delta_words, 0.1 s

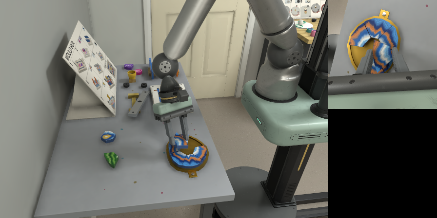R 45 550 638, 19 92 -36, -87 -1 -49, 38. Camera 612, 0 57 82, 100 0 0

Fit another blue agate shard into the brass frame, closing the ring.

R right 38 down 9 away 22 ccw 10 tipright 1 close 3
